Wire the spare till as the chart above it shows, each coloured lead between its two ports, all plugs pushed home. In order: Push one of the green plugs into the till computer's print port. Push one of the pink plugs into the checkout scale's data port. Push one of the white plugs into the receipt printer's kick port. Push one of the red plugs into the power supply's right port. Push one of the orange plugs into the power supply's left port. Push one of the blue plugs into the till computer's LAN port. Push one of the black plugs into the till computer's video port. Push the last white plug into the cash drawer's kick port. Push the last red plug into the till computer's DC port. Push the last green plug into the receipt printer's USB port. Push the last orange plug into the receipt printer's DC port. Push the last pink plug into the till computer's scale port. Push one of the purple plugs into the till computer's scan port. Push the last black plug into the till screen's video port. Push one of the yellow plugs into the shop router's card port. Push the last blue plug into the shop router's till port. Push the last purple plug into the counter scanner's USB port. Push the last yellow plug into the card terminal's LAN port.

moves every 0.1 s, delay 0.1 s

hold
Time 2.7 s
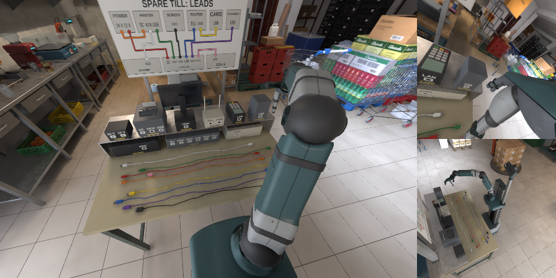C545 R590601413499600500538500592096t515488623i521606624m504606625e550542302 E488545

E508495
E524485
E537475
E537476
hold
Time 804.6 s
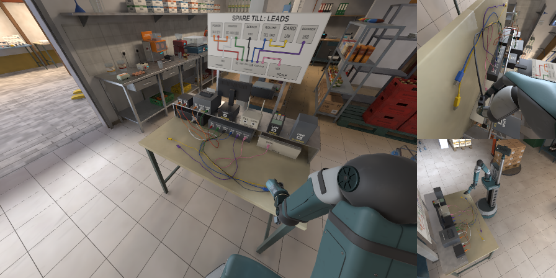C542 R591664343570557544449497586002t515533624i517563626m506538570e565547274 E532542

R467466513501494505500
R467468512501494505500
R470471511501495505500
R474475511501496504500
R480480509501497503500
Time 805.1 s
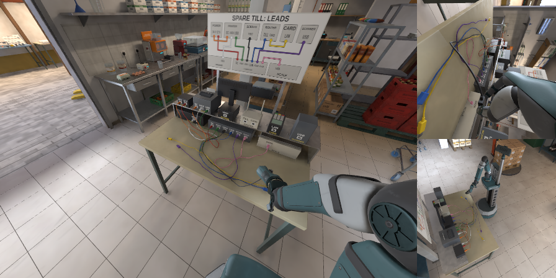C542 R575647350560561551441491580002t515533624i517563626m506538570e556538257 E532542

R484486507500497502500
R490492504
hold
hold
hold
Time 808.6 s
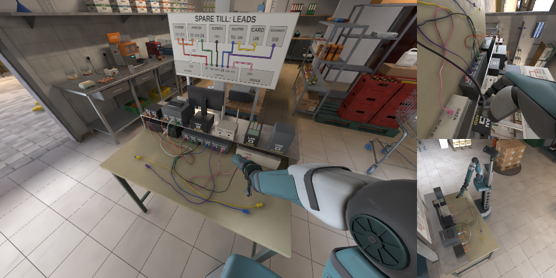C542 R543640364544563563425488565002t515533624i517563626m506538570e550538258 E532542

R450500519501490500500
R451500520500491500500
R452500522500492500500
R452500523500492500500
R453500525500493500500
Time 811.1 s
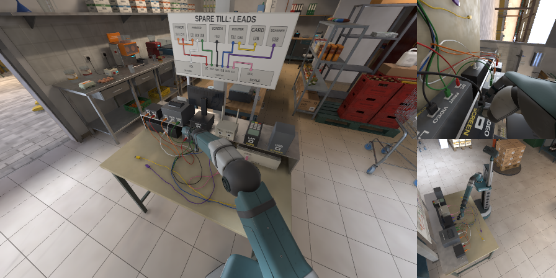C542 R475643425525562575408491538002t515533624i517563626m506538570e522582300 E532542

hold
R500499500500500500500
hold
R504500504499501501500
R511500512497504503500
R514501518496505504500
R510501517498504502500
R506500512
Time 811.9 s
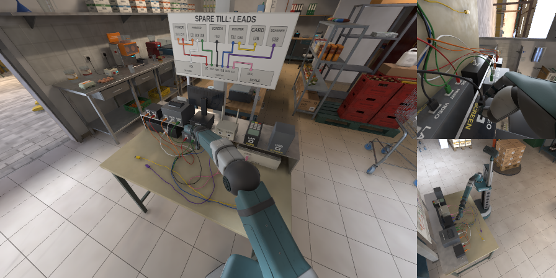C542 R478643429526565571410489543002t515533624i517563626m506538570e523586303 E532542

R504499508
R503499506
R502501504
R502500504500500500500
R502499503
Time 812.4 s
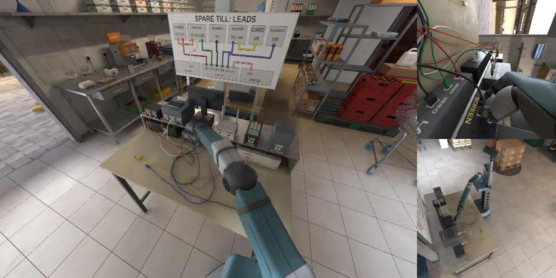C542 R480644434527565571411489544002t515533624i517563626m506538570e524592305 E532542

R503500503500500500500
hold
hold
hold
hold
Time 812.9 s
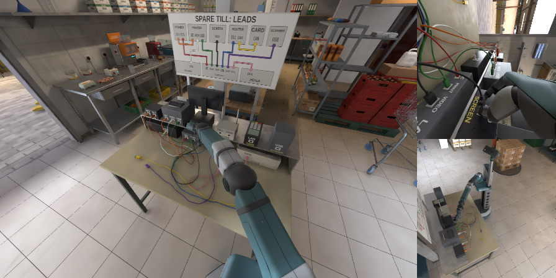C542 R481644435528565570411490545002t516533624i517563626m506538570e524593306 E532542

hold
hold
R505500505499500498500
R509501507498499495500
R512501509499500496500
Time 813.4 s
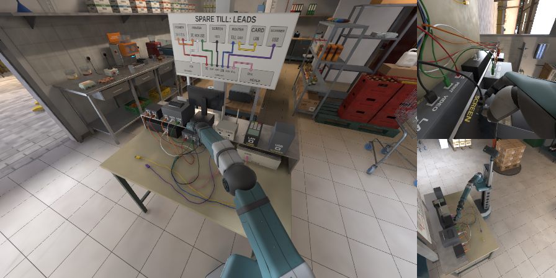C542 R481644435529566570411492544002t516533624i517563626m506538570e524594306 E532542

R514501510
R514502510500502500500
R513503508
R511502509
R509501510
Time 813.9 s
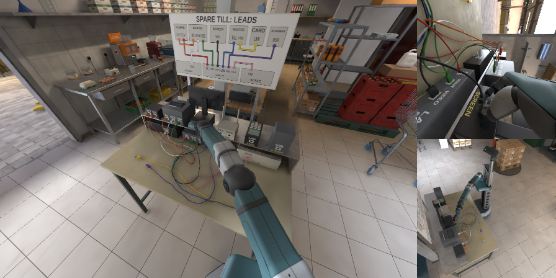C542 R484643438531565569411495545000t519537623i517566626m506538570e525598308 E532542

hold
R510502509501501500500
R510503509
hold
hold
R504502505501500500500
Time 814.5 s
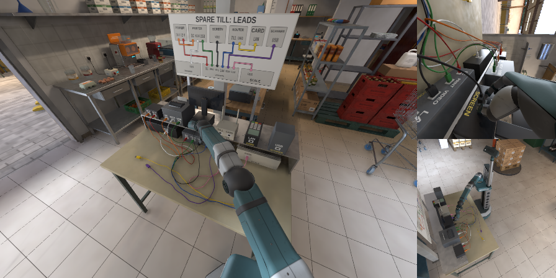C542 R484643438531565569411495544001t519536623i518566626m506538570e525600309 E532542

R500501502
R499501500500500500500
R500500499500500500500
R499500499
hold
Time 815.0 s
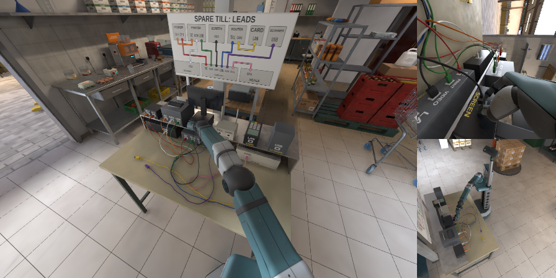C542 R482643436530565570410495544001t518535623i517565626m506538570e524597307 E532542

hold
R499500500500500500500t501517494i502482494m500499501
Rt500506498i500494498
R499500499t500499500i500501500m500501500
R499500499t500497500i500504500m500501499
